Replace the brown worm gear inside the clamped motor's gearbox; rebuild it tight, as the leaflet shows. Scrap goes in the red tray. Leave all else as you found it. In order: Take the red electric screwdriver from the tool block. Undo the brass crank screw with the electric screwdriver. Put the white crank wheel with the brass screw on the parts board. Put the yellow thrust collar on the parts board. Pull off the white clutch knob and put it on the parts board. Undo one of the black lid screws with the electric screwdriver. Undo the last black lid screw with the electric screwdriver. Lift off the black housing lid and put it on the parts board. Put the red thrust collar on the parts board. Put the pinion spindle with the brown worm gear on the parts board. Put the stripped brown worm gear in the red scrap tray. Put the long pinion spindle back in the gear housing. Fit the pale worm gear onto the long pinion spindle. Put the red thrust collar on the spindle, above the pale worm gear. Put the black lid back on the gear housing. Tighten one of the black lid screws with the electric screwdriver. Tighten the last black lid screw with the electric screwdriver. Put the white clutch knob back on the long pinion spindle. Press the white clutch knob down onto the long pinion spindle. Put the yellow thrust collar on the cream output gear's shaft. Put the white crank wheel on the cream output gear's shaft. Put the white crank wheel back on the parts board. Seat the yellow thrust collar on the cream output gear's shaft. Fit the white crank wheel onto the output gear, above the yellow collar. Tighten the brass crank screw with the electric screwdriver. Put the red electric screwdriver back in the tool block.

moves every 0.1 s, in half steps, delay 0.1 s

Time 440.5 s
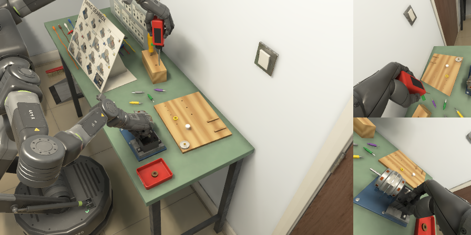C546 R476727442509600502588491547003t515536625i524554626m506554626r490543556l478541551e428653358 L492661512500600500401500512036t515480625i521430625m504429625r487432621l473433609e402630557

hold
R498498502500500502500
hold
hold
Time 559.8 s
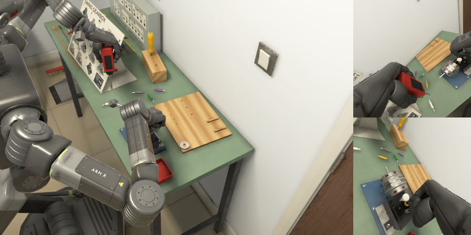C546 R485725447500600500549500587000t521544580i517548625m506544575r490540566l478539560e488684348 L445677491500600500406500465035t505480623i521431625m506429626r487429622l473433609e378638548

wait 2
R498502498
R498504498
R498504498
R500502500
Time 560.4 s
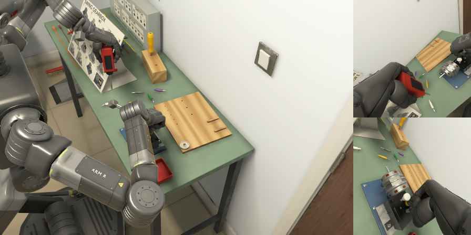C546 R485726447500600500549500587000t521544580i517548625m506544575r490540566l478539560e487684348 L445677491500600500406500465035t505480623i521431625m506429626r487429622l473433609e378638548

hold
R498500500
R498500498
R498502498
hold
R498498498
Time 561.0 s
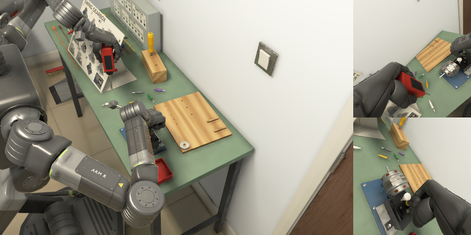C546 R485727447500600500549500587000t521544580i517548624m506544575r490540566l478539560e487685348 L445677491500600500406500465035t505480623i521431625m506429626r487429622l473433609e378638548

hold
R500498500
R500498500
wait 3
R500498498500498500500
R502500498500496500500
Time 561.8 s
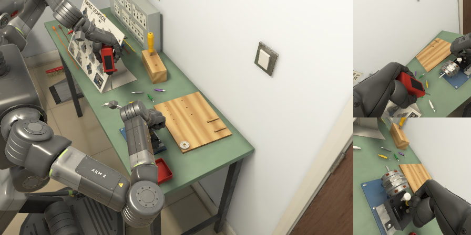C546 R485727447500600500549500587000t521544580i517548624m506544574r490540566l478539560e487685348 L445677491500600500406500465035t505480623i521431625m506429626r487429622l473433609e378638548

R503500495502492500500
R505498493502486500500
R506498491500480500500
R506498491500478500500
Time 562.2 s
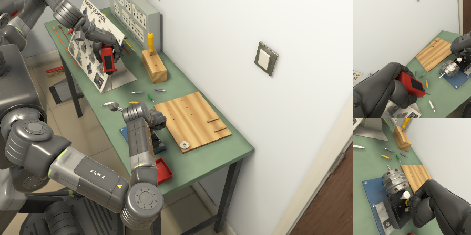C546 R486727446500600500542500591000t521544580i517547624m506544574r490540566l478539560e487684346 L445677491500600500406500465035t505480623i521431625m506429626r487429622l473433609e378638548

R506500491500476500500
R504500491500474500500i500501500
R504500489500476500500
R504500489500478500500i500501500
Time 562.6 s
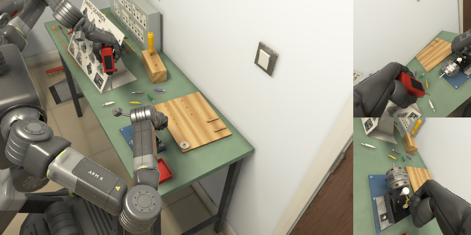C546 R487727444500600500526500596000t521544580i517547624m506544574r490540566l478539560e486682343 L445677491500600500406500465035t505480623i521431625m506429626r487429622l473433609e378638548

R504500491500484500500i500503501
R503500493500488500500i499504501
hold
R500500498
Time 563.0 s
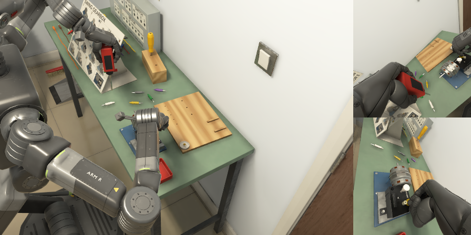C546 R488727443500600500516500599000t521544580i517549624m506544574r490540566l478539560e486680340 L445677491500600500406500465035t505480623i521431625m506429626r487429622l473433609e378638548

Ri500499500
Ri500498500
hold
Ri500501500
Ri500499499
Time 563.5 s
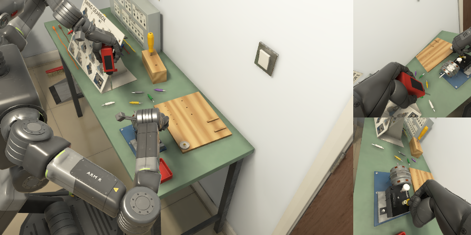C546 R488727443500600500516500599000t521544580i517548625m506544574r490540566l478539560e486680340 L445677491500600500406500465035t505480623i521431625m506429626r487429622l473433609e378638548

hold
Ri500501500
Ri500501500
R498490500i500502500
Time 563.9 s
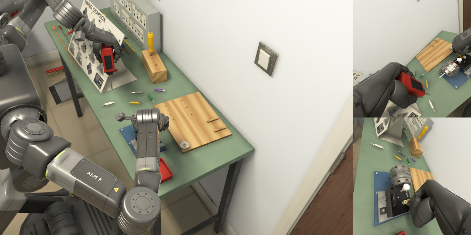C546 R488727443500600500516500599000t521543580i518545623m506544574r490540566l478539560e486680340 L445677491500600500406500465035t505480623i521431625m506429626r487429622l473433609e378638548

R498482500
R500474502500506500500i499504502
R501470506500512500500
R501474508500512500500i500502501
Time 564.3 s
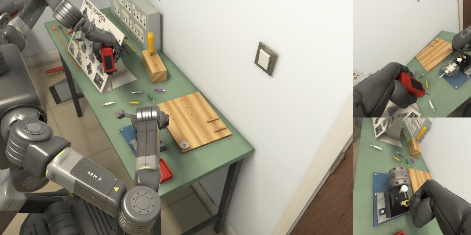C546 R488724443500600500519500598000t521544580i518546624m506544574r490540566l478539560e486679341 L445677491500600500406500465035t505480623i521431625m506429626r487429622l473433609e378638548

R501482506500510500500i500501500 Li500520494r500505499
hold
hold
Ri500499500
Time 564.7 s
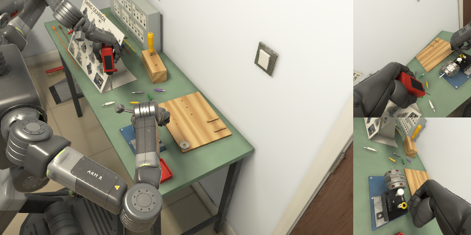C546 R489721444500600500524500597000t521544580i517548624m506544574r490540566l478539560e487679342 L445677491500600500406500465035t505480623i523431625m506429626r486429622l473433609e378638548

Ri500498499
Ri500498500
Rt500501501i500502501
Rt499500513i498515504
Rt497486535i497534505
Rt495458542i498548500l501500500
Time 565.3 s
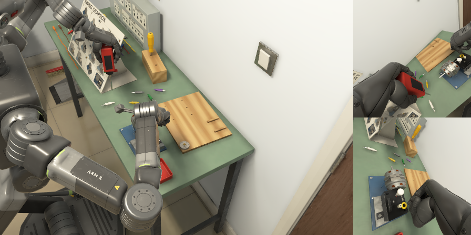C546 R489721444500600500524500597000t521544583i517551625m506544574r490540566l478539560e487679342 L445677491500600500406500465035t505480623i523431625m506429626r486429622l473433609e378638548

Rt495447529i499546496
Rt497460511i500531495
Rt499478499
Rt500491499
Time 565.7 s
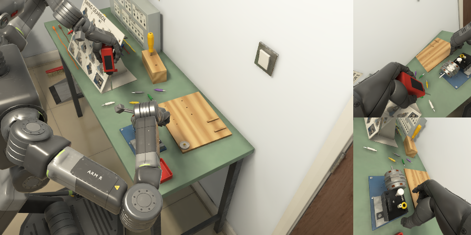C546 R489721444500600500524500597060t515497624i515599626m506544574r490540566l478539560e487679342 L445677491500600500406500465035t505480623i523431625m506429626r486429622l473433609e378638548

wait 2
Ri500497501
Rt500505501i500489502
Rt500511501i500483500
Rt500515501i500485497
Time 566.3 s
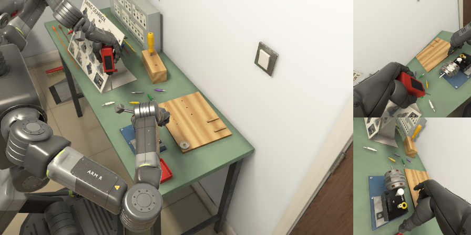C546 R489721444500600500524500597069t515489623i515602625m506544574r490540566l478539560e487679342 L445677491500600500406500465035t505480623i523431625m506429626r486429622l473433609e378638548

Rt500513497i500489490
Rt500511491i501489483 Lt509461487m499512496r501506499
Rt500513483i501490486
Ri501490492
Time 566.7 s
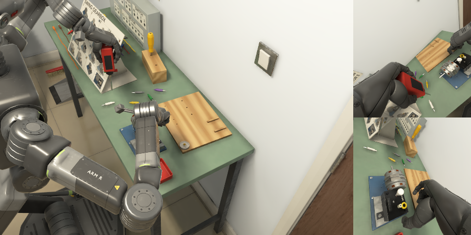C546 R489721444500600500524500597042t516506622i515582616m506544574r490540566l478539560e487679342 L445677491500600500406500465035t505480623i523431625m506429626r487429622l473433609e378638548

Rt500511490i501491498
Rt501511496i501495500
Rt501506499i500499500
Rt501504499i501494498m500500498r500500498l501501499
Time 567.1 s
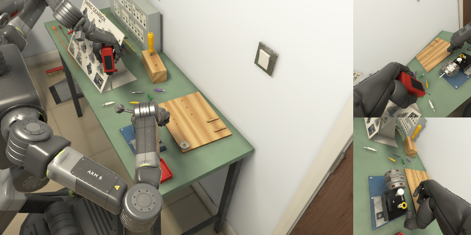C546 R489721444500600500524500597022t516520607i517571608m506544574r490540566l478539560e487679342 L445677491500600500406500465035t506480623i523431625m505429626r487429622l473433609e378638548

Rt500498500i500498500m500499500r500500499
Rt500501500
Rt500501499i500498500m500500501
Rt501509497i502491496m500500498r500500498l500500498
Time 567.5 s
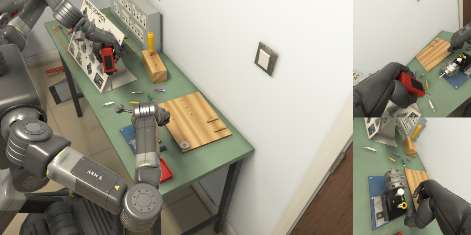C546 R489721444500600500524500597018t517522606i517568607m506543574r490540565l479539559e487679342 L445677491500600500406500465035t506480623i523431625m505429626r487429622l473433609e378638548

R498500500t500502500i500501500m500501500r500500501l500500501
R498502500t500500501
R498504498l500500501
R498504498
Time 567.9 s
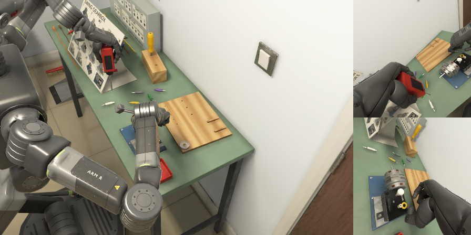C546 R489721444500600500524500597013t517527606i518567607m506544574r490540566l479539559e487679342 L445677491500600500406500465035t506480623i523431625m505429626r487429622l473433609e378638548

hold
R498502500
R498504500
R498506500
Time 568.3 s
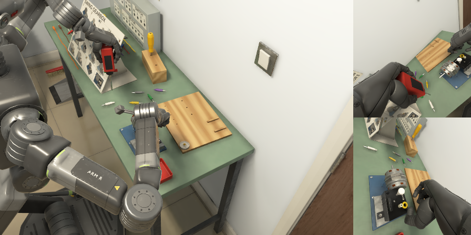C546 R489722444500600500524500597016t517525606i517569607m506544574r490540566l478539559e487679342 L445677491500600500406500465035t506480623i523431625m505429626r487429622l473433609e378638548

R498506498
R498506498
R498506498
R498504500
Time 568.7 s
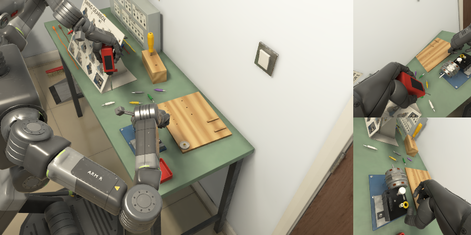C546 R489724444500600500524500597016t517525606i517569607m506544574r490540566l478539559e486680342 L445677491500600500406500465035t506480623i523431625m505429626r487429622l473433609e378638548

R498504500
R498506500
R500508498
R500508498
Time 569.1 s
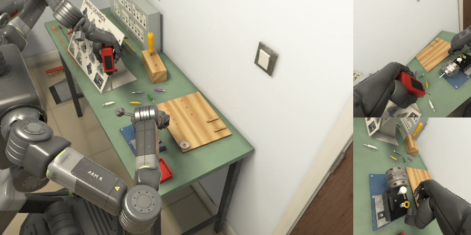C546 R489725444500600500524500597016t517525606i517569607m506544574r490540566l478539559e486681342 L445677491500600500406500465035t506480623i523431625m505429626r487429622l473433609e378638548

R500506500
R498504500
hold
hold
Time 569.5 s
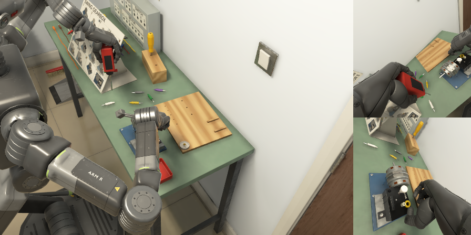C546 R489727444500600500524500597016t517525606i517569607m506544574r490540566l478539559e486681342 L445677491500600500406500465035t506480623i523431625m505429626r487429622l473433609e378638548

hold
R498500498
R498506498
R496510499
R498510498
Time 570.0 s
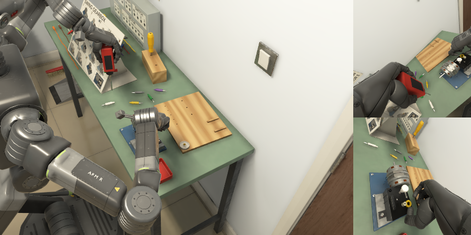C546 R489728444500600500524500597016t517525606i517569607m506544574r490540566l478539559e486681342 L445677491500600500406500465035t506480623i523431625m505429626r487429622l473433609e378638548

R498510498
R500510498
R498510500
R498508500
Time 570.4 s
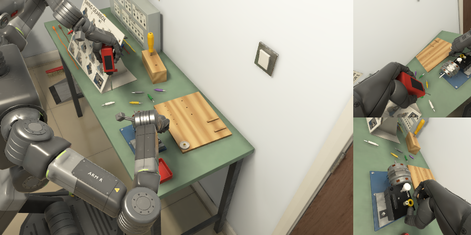C546 R489730444500600500524500597016t517525606i517569607m506544574r490540566l478539559e485682341 L445677491500600500406500465035t506480623i523431625m505429626r487429622l473433609e378638548

R498506500
R498504498
R498502498
hold
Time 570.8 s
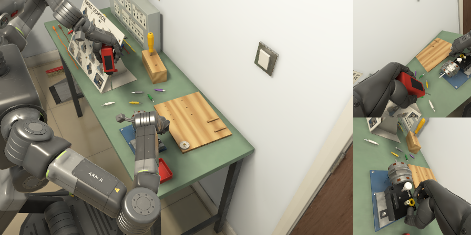C546 R489732444500600500524500597016t517525606i517569607m506544574r490540566l478539559e485683341 L445677491500600500406500465035t506480623i523431625m505429626r487429622l473433609e378638548

Lt509461487i497521493
hold
hold
Rt501504500i500496500
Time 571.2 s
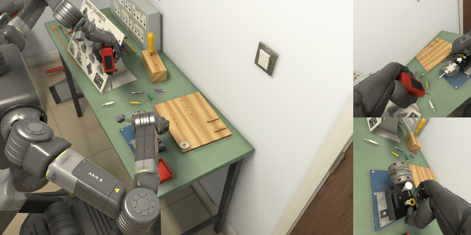C546 R489732444500600500524500597016t517525606i517569607m506544574r490540566l478539559e485683341 L445677491500600500406500465035t506480623i521431625m505429626r487429622l473433609e378638548

Rt501505500
Ri501495500
Ri500495500
Ri501495500
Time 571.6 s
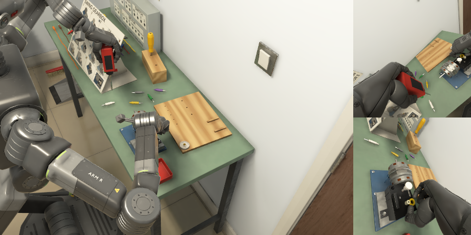C546 R489732444500600500524500597010t518530606i518565608m506544574r490540566l478539559e485683341 L445677491500600500406500465036t506480623i521431625m505429626r487429622l473433609e378638548

Rt500501500i501495500
R498500500t500502500i501495500
Rt500500499i500499499
Rt500502498i500498498m500500498r500500498l501500498
Rt500503498m500500497r500500497 Lt507461486r501506498
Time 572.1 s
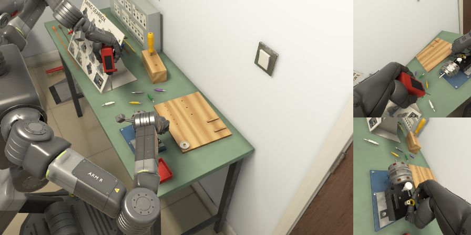C546 R489732444500600500524500597008t518530606i518561608m506544574r490540566l478539559e485683341 L445677491500600500406500465036t506480623i521431625m505429626r487429622l473433609e378638548

Rt500504499i500496499l501500497
Rm500500497r500500497
Rm500500497r500500497l500500498
Rm500500497l500500498
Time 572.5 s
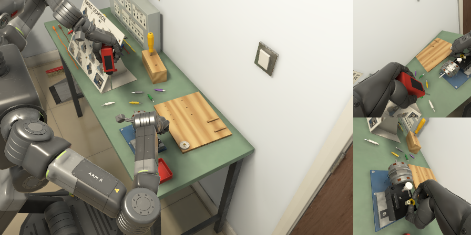C546 R488732444500600500524500597006t518531606i518561608m506544570r490540563l479540556e485683341 L445677491500600500406500465035t505480623i521431625m505429626r487429622l473433609e378638548

Rm500500497r500500497l500500498
R498498500
R500496500m500500497r500501498l500501498
R500492500
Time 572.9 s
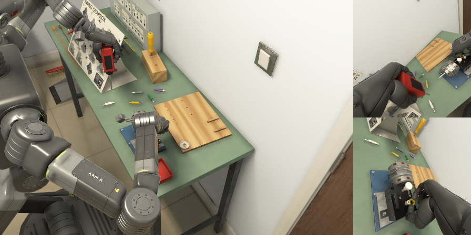C546 R488732444500600500524500597006t518531606i518561608m506544567r490540560l479540554e485683341 L445677491500600500406500465035t505480623i521431625m505429626r487429622l473433609e378638548

R500490498
R498486498r500501499l500501499
R498484498
R498484500
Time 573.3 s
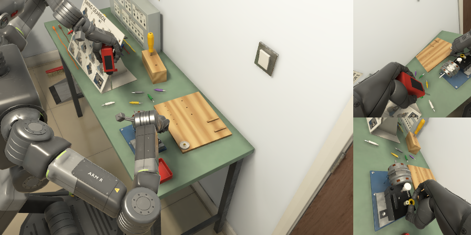C546 R489730444500600500524500597006t518531607i518561608m506544565r490541558l478541553e485683341 L445677491500600500406500465035t505480623i521431625m505429626r487429622l473433609e378638548

R498488500500502500500
R498492498500504500500
R499494496500510500500
R499494494500514500500
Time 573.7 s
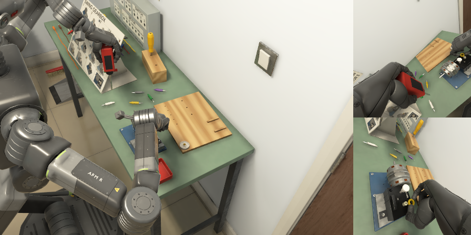C546 R488728444500600500526500597006t518531607i518561608m506544565r490542558l478541552e486682341 L445677491500600500406500465035t505480623i521431625m505429626r487429622l473433609e378638548

R497494493500522498500
R496492491500526498500
R496492491500526500500
R499494492500522500500
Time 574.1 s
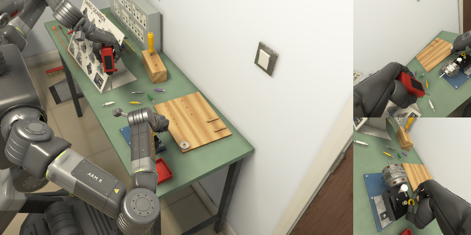C546 R488727442500600500540499592006t518531607i518561608m506544565r490542558l478541552e485683341 L445677491500600500406500465035t505480623i521431625m505429626r487429622l473433609e378638548

R497496496500514500500
R498496498500508500500
hold
hold
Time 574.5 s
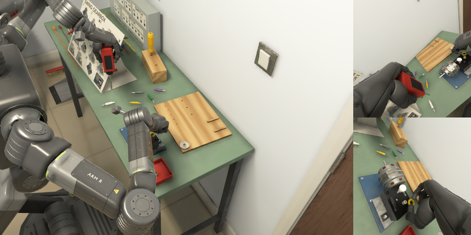C546 R488727441500600500548500587006t518531607i518561608m506544565r490542558l478541552e485683341 L445677491500600500406500465035t505480623i521431625m505429626r487429622l473433609e378638548

hold
R496498501496500503500
R494500501491500506500
R493500503486500511500
R493500505484502513500 Lt507462487i500521493r501505499
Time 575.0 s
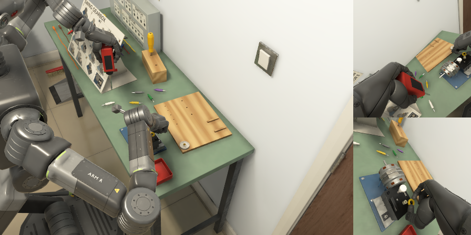C546 R488727441498600498548503587006t518531607i518561608m506544565r490542558l478541552e486683342 L445677491500600500406500465035t505480623i521431625m505429626r487429622l473433609e378638548

R491500506482502514500
R491502506482500514500
R491502504484500511500
R493500503488500510500
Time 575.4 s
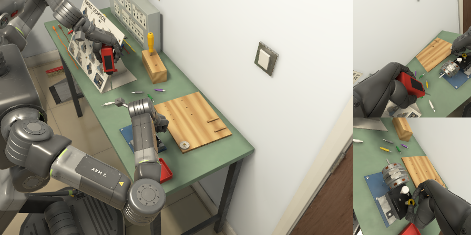C546 R486728442489598486548517586006t518531607i518561608m506544565r490542558l478541552e488683349 L445677491500600500406500465035t505480623i522431625m505429626r487429622l473433609e378638548

R494500501491500506500
R496502501
hold
R500502498
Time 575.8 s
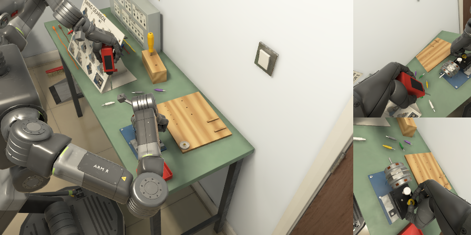C546 R485728442485597480547525585006t518531607i518561608m506544565r490542558l478541552e490683353 L445677491500600500406500465035t504480623i522431625m505429626r487429622l473433609e378638548

hold
R497500496
hold
R495500497
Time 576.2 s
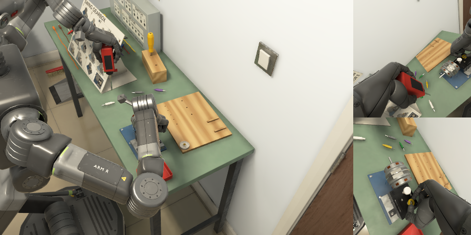C546 R485729442485597480547525585006t518531607i518561608m506544565r490542558l478541552e490683353 L445677491500600500406500465035t504480623i522431625m505429626r487429622l473433609e378638548

R497498496502500500500
R497498494506500497500
R497498494513500493500
R495500497519500490500 Lt509462487i498520493
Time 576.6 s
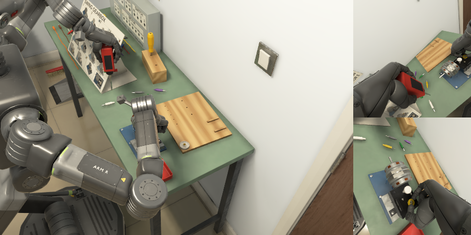C546 R485729442485597481547524585006t518531607i518561608m506544565r490542558l478541552e489684352 L445677491500600500406500465035t504480623i522431625m505429626r487429622l473433609e378638548

R495500497520500488500
R496500499520500488500
R498500498515500491500
R498502500509500496500
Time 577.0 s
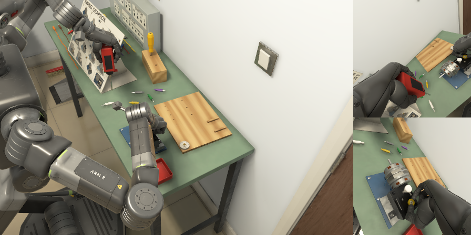C546 R485729442492600494549509587006t518532607i518561608m506544565r490542558l478541552e486685345 L445677491500600500406500465035t505480623i522431625m505429626r487429622l473433609e378638548

R498502500
R500506500502500500500
R500506500
R500508500
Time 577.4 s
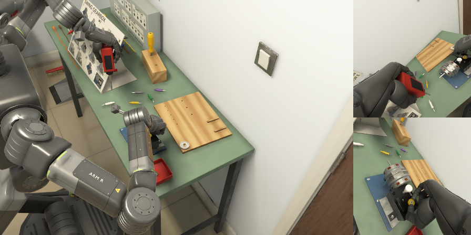C546 R485730442494600498549505587006t518532607i518561608m506544565r490542558l478541552e485686343 L445677491500600500406500465035t505480623i522431625m505429626r487429622l473433609e378638548

R498504500
hold
hold
Rt501501499i501497498
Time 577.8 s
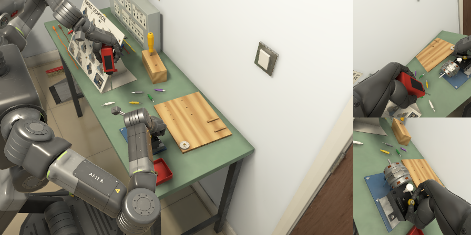C546 R485731442494600498549504587006t518532607i518561608m506544565r490542558l478541552e485686343 L445677491500600500406500465035t505480623i522431625m505429626r487429622l473433609e378638548

Rt500501500i500499500
Rt500499500i500501500
Rt499498500i499502500
Rt500497500i500503500
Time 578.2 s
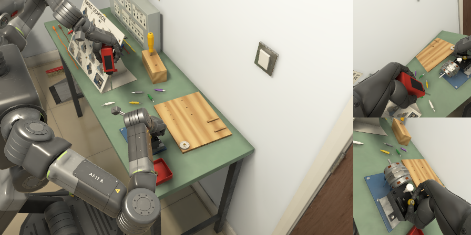C546 R485731442494600498549505587007t518531607i518561608m506544565r490542558l478541552e485686343 L445677491500600500406500465035t505480623i522431625m505429626r487429622l473433609e378638548

Rt500496500i500505500m500500501r500500501l500499501
Rt499492500i499509499m500499505r500499504l500499504
Rt498489501i498513499m500500506
Rt497490502i498511500m500500506r500500504l500500503
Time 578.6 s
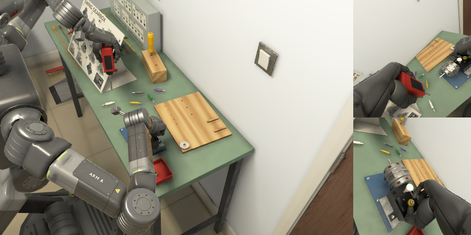C546 R485731442494600498549505587014t517526607i518567608m506544566r490541559l478541553e485686343 L445677491500600500406500465035t505480623i522431625m505429626r487429622l473433609e378638548

Rt498494500i499507500m500500505r500501503
Rt500497499m500500503r500500502l500500502
Rm500500502r500500502
hold
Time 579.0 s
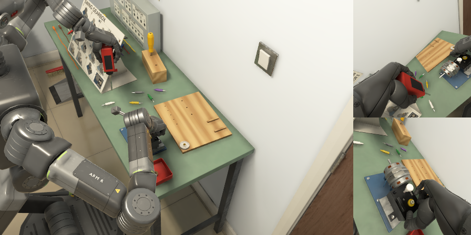C546 R485731442494600498549505587029t515516607i516578608m506543574r490541564l478540557e485686343 L445677491500600500406500465035t505480623i522431625m505429626r487429622l473433609e378638548

Rr500500502l501500501
Rr500499501l501499502
Rr500499501
Rl500499501
Lt510461487
R498494500
R498484500
